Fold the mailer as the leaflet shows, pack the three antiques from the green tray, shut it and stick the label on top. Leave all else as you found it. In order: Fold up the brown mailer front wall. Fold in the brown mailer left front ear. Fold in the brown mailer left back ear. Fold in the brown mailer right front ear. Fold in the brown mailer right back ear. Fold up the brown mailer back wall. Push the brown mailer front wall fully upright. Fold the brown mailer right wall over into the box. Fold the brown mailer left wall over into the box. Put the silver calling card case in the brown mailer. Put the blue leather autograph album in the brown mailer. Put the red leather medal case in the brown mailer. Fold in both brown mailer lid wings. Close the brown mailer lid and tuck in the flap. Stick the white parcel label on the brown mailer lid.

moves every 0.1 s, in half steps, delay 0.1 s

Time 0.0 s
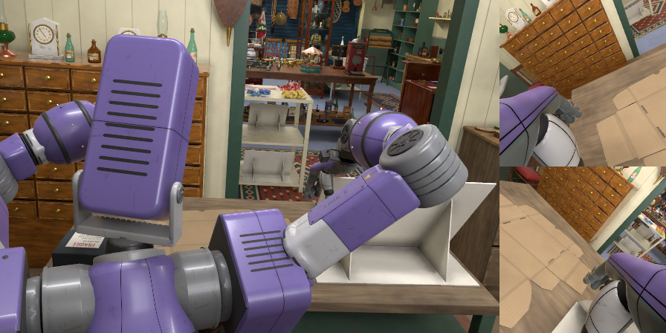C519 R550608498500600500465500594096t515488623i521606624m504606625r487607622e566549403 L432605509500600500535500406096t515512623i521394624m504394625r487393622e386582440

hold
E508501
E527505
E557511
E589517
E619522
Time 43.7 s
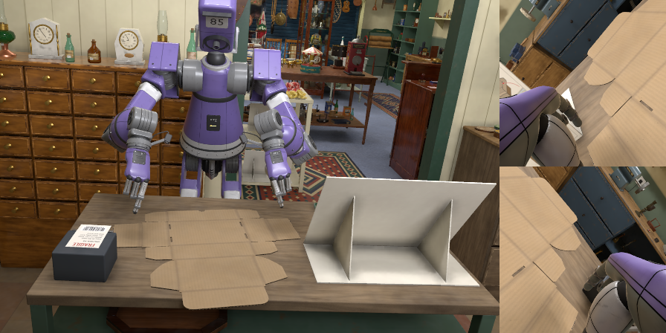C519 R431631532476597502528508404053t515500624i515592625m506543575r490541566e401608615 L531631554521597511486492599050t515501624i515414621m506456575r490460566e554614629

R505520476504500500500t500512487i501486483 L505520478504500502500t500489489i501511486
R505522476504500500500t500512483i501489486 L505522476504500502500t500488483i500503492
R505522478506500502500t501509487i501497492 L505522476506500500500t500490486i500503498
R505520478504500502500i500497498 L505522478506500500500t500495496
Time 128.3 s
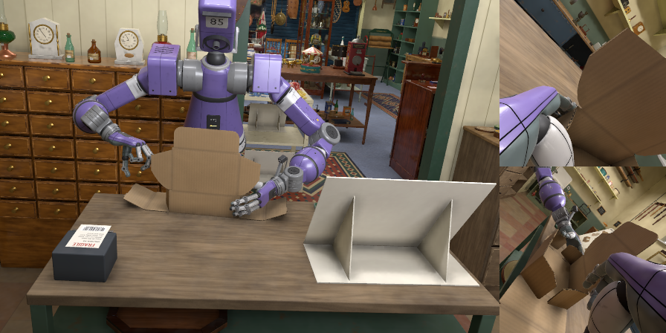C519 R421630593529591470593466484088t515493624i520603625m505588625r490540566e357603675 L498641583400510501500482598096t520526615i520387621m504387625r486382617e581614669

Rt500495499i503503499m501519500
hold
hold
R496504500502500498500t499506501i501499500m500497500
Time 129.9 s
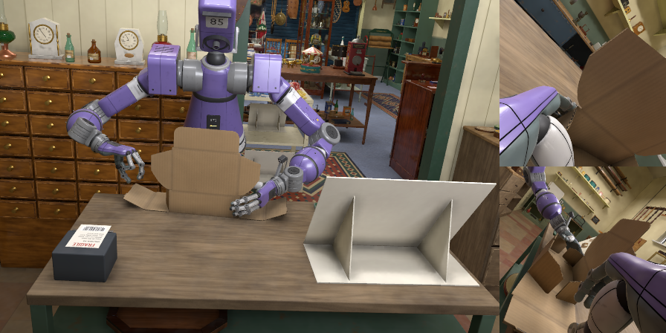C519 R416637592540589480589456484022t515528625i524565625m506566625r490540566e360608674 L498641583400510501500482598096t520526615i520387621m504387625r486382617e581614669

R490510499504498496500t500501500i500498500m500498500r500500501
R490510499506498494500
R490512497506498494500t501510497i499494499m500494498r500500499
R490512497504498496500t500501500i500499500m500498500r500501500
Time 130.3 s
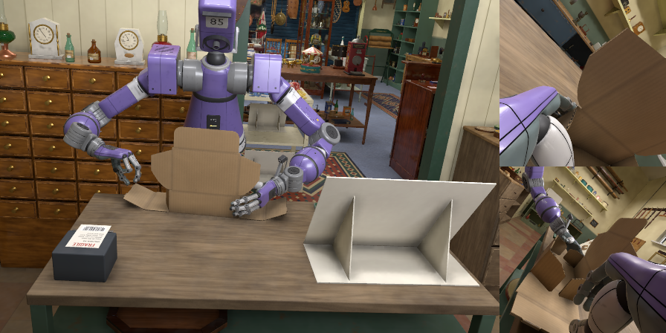C519 R414639592544588484587454484016t515531624i524563625m506563625r490540566e361609673 L498641583400510501500482598096t520526615i520387621m504387625r486382617e581614669

R490512497502500496500t500505499i500498499m500498499r500500499
R492512500504500494500t501510497i499495498m500495498r500500498
R494512500504498494500t500499500i500501500m500500501r500500501
R494514498t500505499i500498500m500497500r500500499
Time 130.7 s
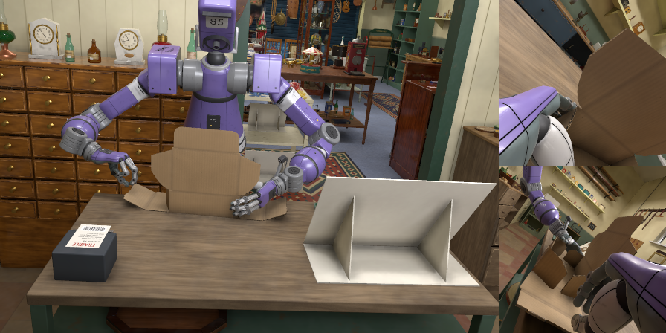C519 R412642592548587487585451483003t516540622i523558623m506558623r490540564e362611672 L498641583400510501500482598096t520526615i520387621m504387625r486382617e581614669

R492514498502498498500t499492503i501504502m500503502r500500502
R492518500504500496500t500499501i500501501m500499500r500500501
R494524500504500496500t499494502i500502501m500503501
R496530500
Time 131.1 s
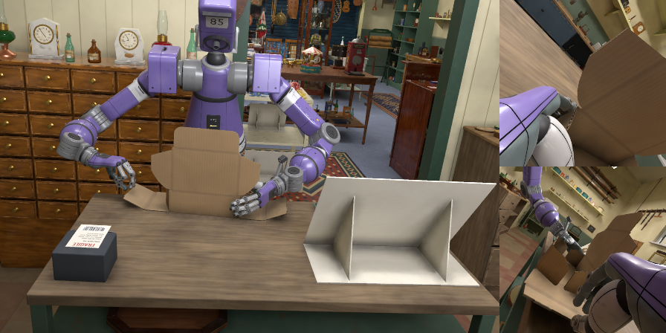C519 R411646592550586489584449483010t515535624i523561625m506559625r490540566e363613671 L498641583400510501500482598096t520526615i520387621m504387625r486382617e581614669

R496534498502498498500
R498534500
R500532500500500500500
R500518500
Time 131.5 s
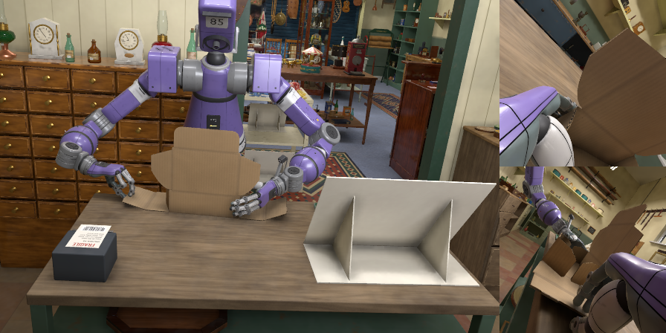C519 R410652592551585490584448483011t515536624i523562625m506562625r490540566e366615670 L498641583400510501500482598096t520526615i520387621m504387625r486382617e581614669

R502512500
Rt500494501
Rt500492502m500499500
R500506500t500491502
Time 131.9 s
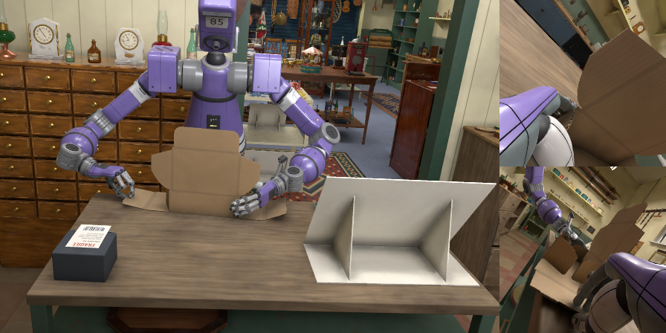C519 R410653592551586489584448483009t515538623i523562625m506562625r490540566e366615670 L498641583400510501500482598096t520526615i520387621m504387625r486382617e581614669

R490496505t500490503
R477488511t500489503e483482511
R467494512500502502500t500490502
R467504512t500493501
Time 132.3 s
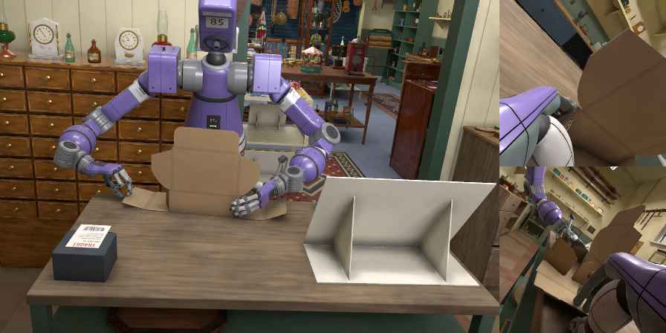C519 R406651594550586489584449482016t515530625i523562625m506561626r490540566e363613671 L498641583400510501500482598096t520526615i520387621m504387625r486382617e581614669

R478506509t500495501
Rt499494501
R498504500502500500500t499494501
R500504500
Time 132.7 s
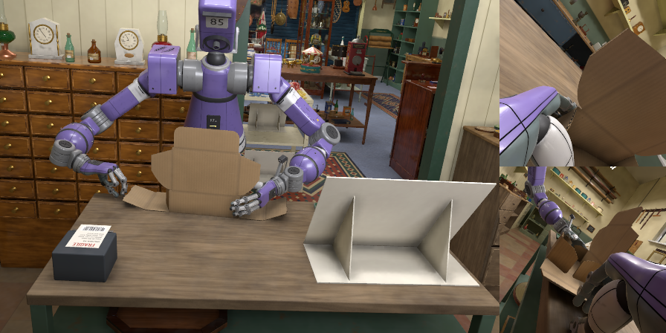C519 R403652595550586489584449482014t515532625i523562626m506561626r490540566e363612672 L498641583400510501500482598096t520526615i520387621m504387625r486382617e581614669

R502504500502500502500t499494501
R512506497503500516500
R520508493505500526500
R520502495503500512500
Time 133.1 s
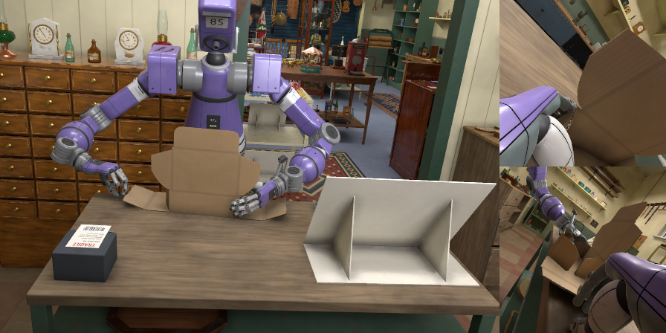C519 R405652594541591491589458481015t515531625i523562626m506561626r490540566e361610672 L498641583400510501500482598096t520526615i520387621m504387625r486382617e581614669

R516494497498500492500t499495501
R516484499497500482500
R522472499497500482500t500501500
R534464496497498486500t500504499i501504501m500503501
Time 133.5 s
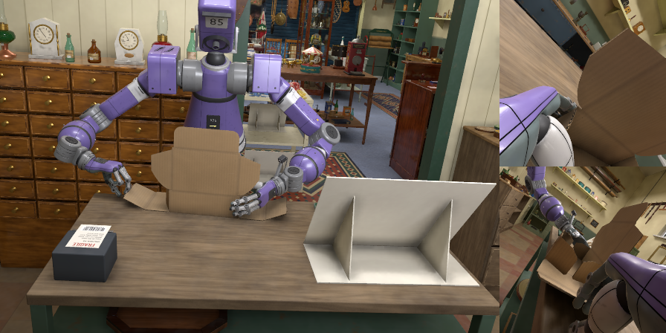C519 R408648594548587490585450482016t515527625i523557624m506559625r490540566e362612672 L498641583400510501500482598096t520526615i520387621m504387625r486382617e581614669

R544462492497496488500t500505499i501505502
R553462491498494492500i502507502m501504501
R561458489500494494500m501504502
R564452493500496498500i501505501m501503501e499494480
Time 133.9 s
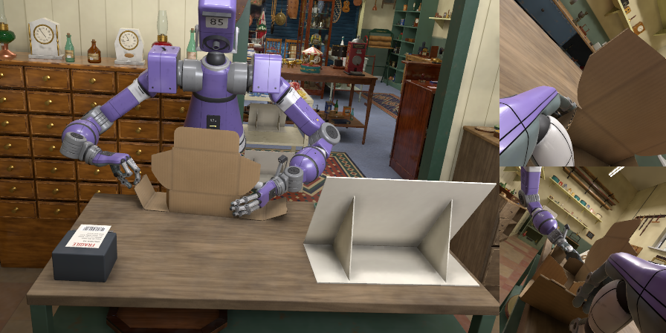C519 R418639592554584491582445485015t515531625i524561625m507562625r490540566e364613669 L499641583400510501500482598096t520526615i520387621m504387625r486382617e581614669

R564452499500496502500
R566456503500496502500m500502500
R562462503500496500500m499499500
R538478502i499499500
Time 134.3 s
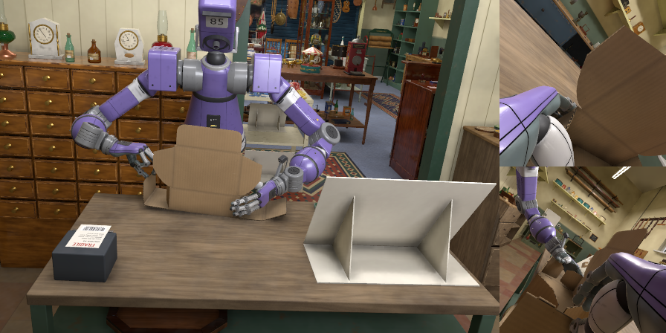C519 R432630593553584493583446488019t514530625i525565626m507564626r490540566e363612664 L499641583400510501500482598096t520526615i520387621m504387625r486382617e581614669

R514492503t501503499i499497499
Rm500499499
R500500500t501504499
R502504500500498502500t501500500i500502500m500503500
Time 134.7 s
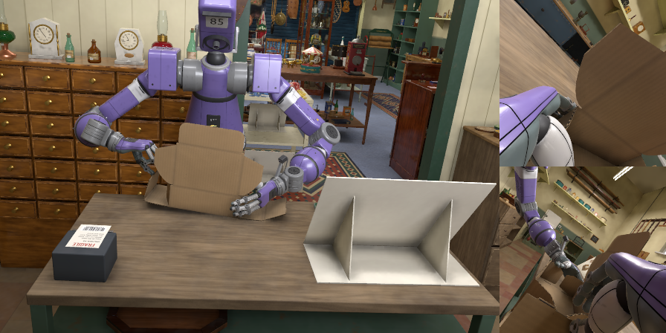C519 R434629593553584493583446488016t515531624i524562625m506562625r490540566e364612664 L499641583400510502500482598096t520526615i520387621m504387625r486382617e581614669

R506528504501494514500t501493500i500508500m500509500
R509554510505492528500t501486499i500514500m500514500
R501560510504494536500t502480499i500516500m500515500
R490550505504496538500t501482499m500511500 Li500504502
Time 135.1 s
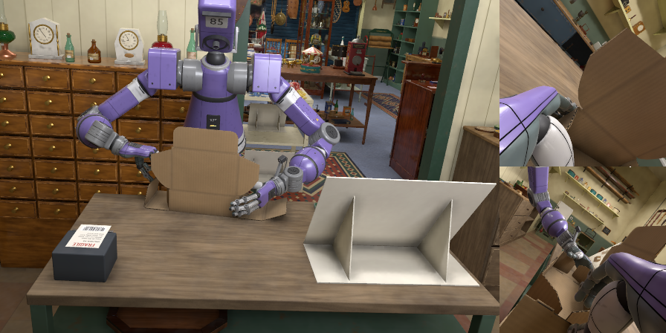C519 R434638595538592497592462491042t515518624i524574625m506575625r490540566e363610661 L498641583400510502500482598096t520526615i520387621m504387625r486382617e581614669

R488544501504498538500t501487499 L500506502i500505502
R492540500504500538500t500494499 Li500506503
R502532500502500532500t500499500
R510526499502500530500t499501501i500499500m500499500
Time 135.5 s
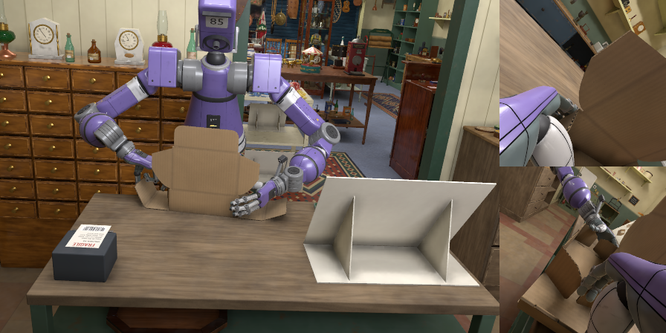C519 R431647595512599499599488491060t516505623i524580625m506580625r490540566e363608656 L498641583400510502500482598096t520526615i520391623m504387625r486382617e581614669

R520518499503500526500t500513501i500494500m500494499r500500498 Li500503501
R526510497501500522500t500523499i499490499m500490498r500500497
R520504499499500514500t501525498i499491499m500490498
Rt500516498i500495499r500500497
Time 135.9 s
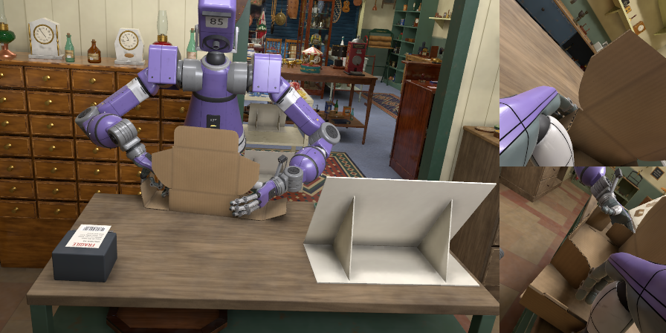C519 R434649595497600500600504491036t516520624i523569625m506571624r490540564e366610650 L499641583400510501500482598096t520526615i520392623m504387625r486382617e581614669

Rt500509499i500496500m500495500r500500497
Rt500504500i501498500m500497501
Rt500501500i501500500m500499501r500500497
Rt499500500i501502500m500501501
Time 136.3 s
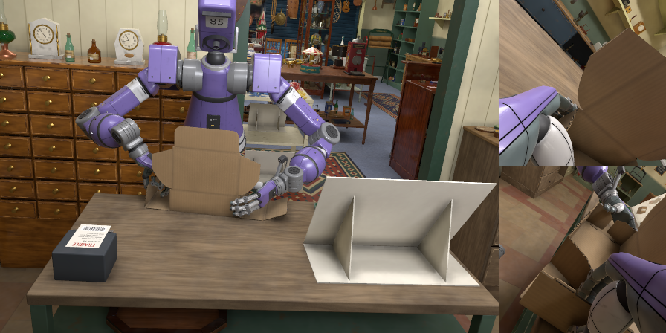C519 R434649595496600500599504491030t515522624i523566624m506567624r490540561e366610650 L499641583400510501500482598096t520526615i520392623m504387625r486382617e581614669

R502502500t500499500m500502501r500501498
R494500502500500494500t500499500i500505501m500505501r500500501
R484496503500502492500t500496500i500510501m500509501r500500504
R478494503501504490500t500495500i500512501m500511500r500499506
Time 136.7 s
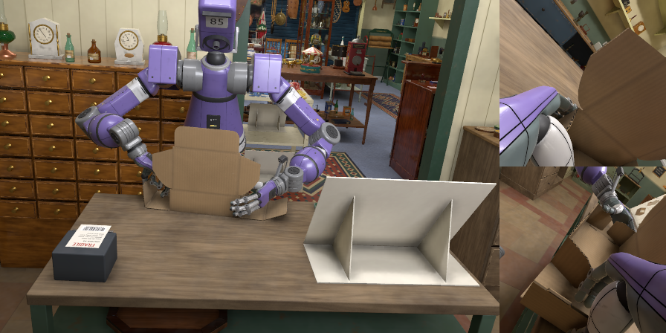C519 R433649595499600500599502490039t515518624i524571625m506572625r490541561e365609652 L499641583400510501500482598096t520526615i520392623m504387625r486382617e581614669

R480494505499502490500t500495500i500509500m500509500r500500506
R487496511t500496500i500505500
R499498516t500497500
R514504509502500504500
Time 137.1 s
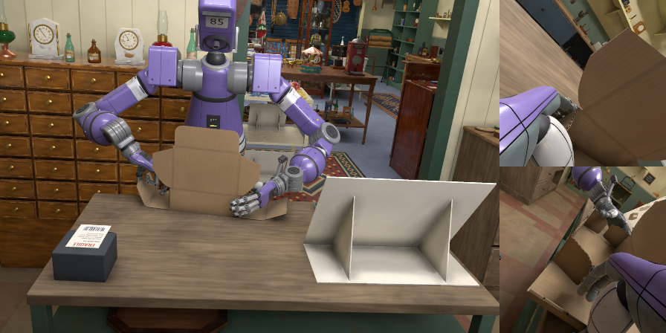C519 R430648597503600499599497489053t515512624i524580625m506580625r490540566e362606656 L498641583400510502500482598096t520526615i520392623m504387625r486382617e581614669

R524506501502500508500
R528506497502500508500
R526506497502500508500t500501500
R518504497
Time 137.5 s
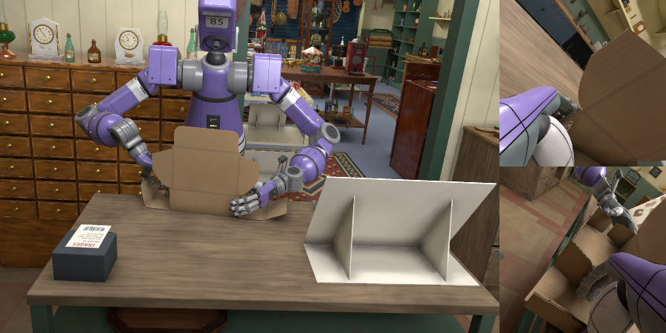C519 R435649597498600501599502489054t515511624i524579625m506581625r490541566e365609652 L498641583400510502500482598096t520526615i520392623m504387625r486382617e581614669

R510504499500500504500t500502501i500502500
Ri500502500
Rt500503501i500503500
Rt500503500
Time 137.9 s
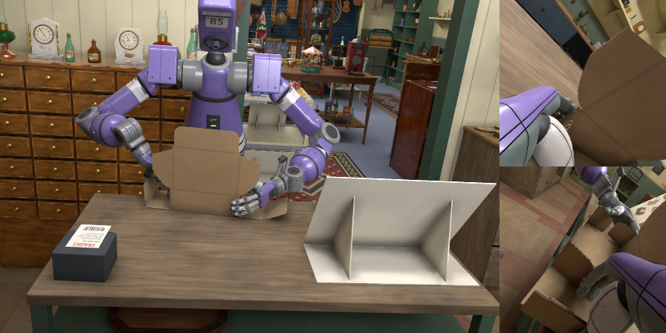C519 R436649597497600500599503489053t515511625i524579626m506581625r490541566e366610651 L498641583400510502500482598096t520526615i520392623m504387625r486382617e581614669

Ri500504500
hold
R504500500
R508490500502502504500i500504499
R514476501502502506500t500503499
R520468499500502506500
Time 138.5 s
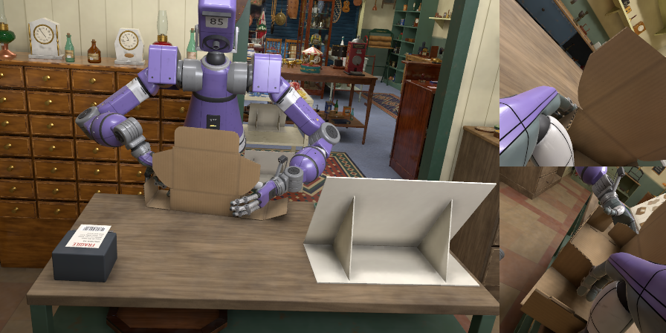C519 R437648597495600501599505489054t515512625i524581625m506581625r490541566e366610650 L499641583400510501500482598096t520526615i520392623m504387625r486382617e581614669

R524466497
R526464497
R528460497500500496500t500505500i500500501
R530460496499500490500t500506500i500499501
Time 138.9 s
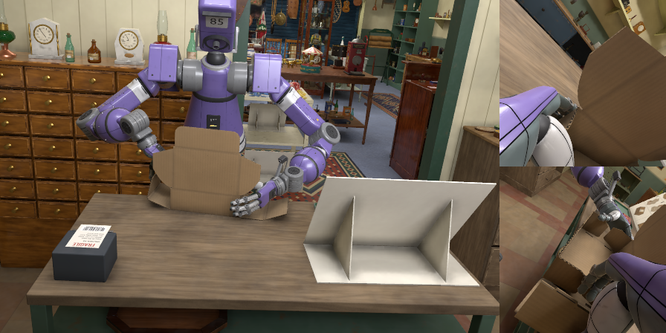C519 R441640597493600501599507488056t515511624i524583625m506581625r490541566e369610645 L499641583400510501500482598096t520526615i520392623m504387625r486382617e581614669

R534458496499500484500
R538460494499500478500t500506500i500498500
R544464494497500474500t500507500r500499499
R548468492495500474500
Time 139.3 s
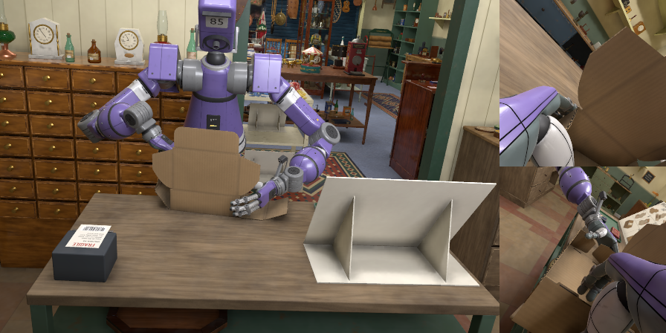C519 R449632596506600500599494488056t515510624i524582626m506581625r490541567e372611642 L499641583400510502500482598096t520526615i520392623m504387625r486382617e581614669

R548476494497500476500t500508500
R530488496499500484500t500509500
R512496497
hold
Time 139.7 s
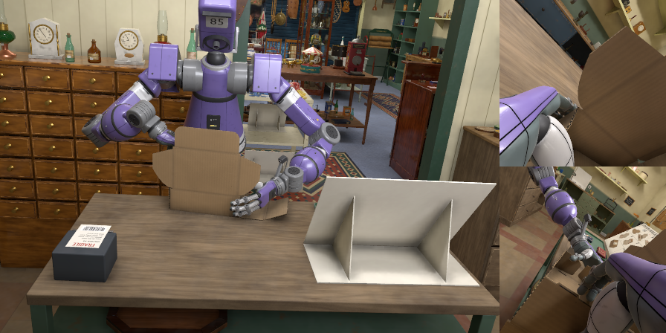C519 R457627595520598498597480489055t515511625i524581626m506581625r490540566e375614642 L499641583400510502500482598096t520526615i520392623m504387625r486382617e581614669

Rt500509499
R496494502500500496500t500504500i500497500m500497500
R471466511499502484500t500501500i500495500m500495500
R441440519495504472500i500495500
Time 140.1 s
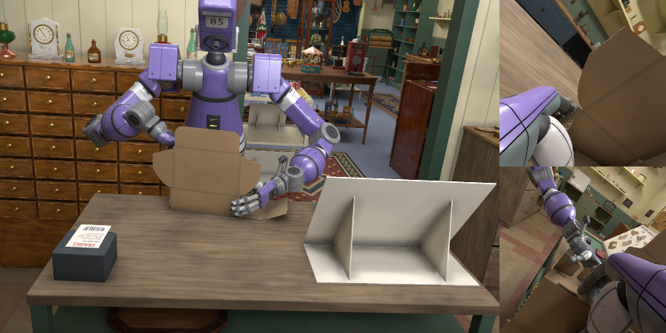C519 R457626596522597498597478489053t515511625i524580626m506579625r490540566e372613644 L499641583400510502500482598096t520526615i520392623m504387625r486382617e581614669

R413450524496504470500t500501500i500499500m501500500
R397478521497504474500t500510499i500497499m500497499r500501499
R395502517497504478500t501521497i499491499m500492498r500501498e469492603
R393520515497502480500t502531493i499485497m499486496r500500497
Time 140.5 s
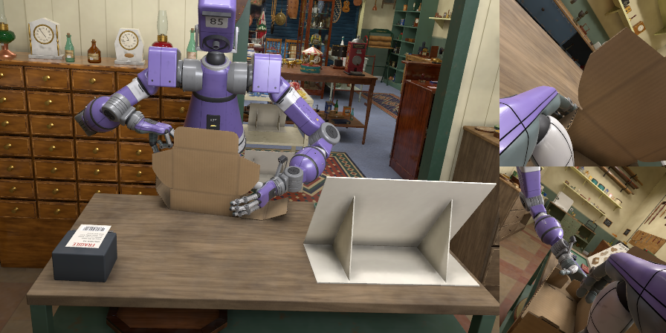C519 R439617600541591493590458486044t515517624i524576625m507576625r490540565e361608665 L498641583400510502500482598096t520526615i520392623m504387625r486382617e581614669

R395540515499502482500t500499500i500500501m500501501r500500501
R407548513499502484500i501506501
R443536509t499483504
R482514503500500498500r500500501
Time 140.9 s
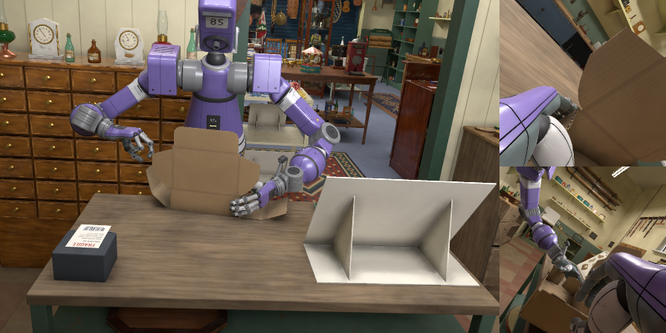C519 R419624603554584490583445485034t515524624i523573625m506573625r490540565e363612678 L498641583400510502500482598096t520526615i520392623m504387625r486382617e581614669

R498504500
hold
R502506502
R518528503
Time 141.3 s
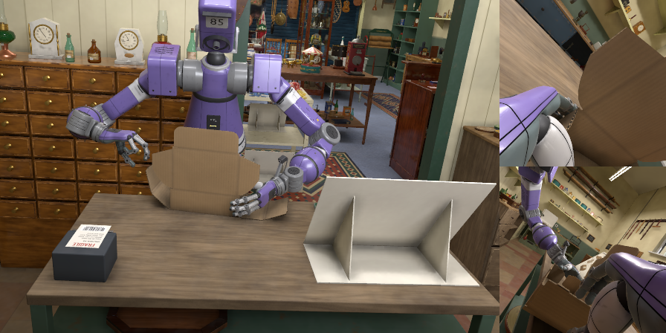C519 R418625603554584490583446485040t515519625i524574625m506575625r490540566e363612678 L498641583400510502500482598096t520526615i520392623m504387625r486382617e581614669

R538548504
R556534499
R568506495
R573492492500498500500
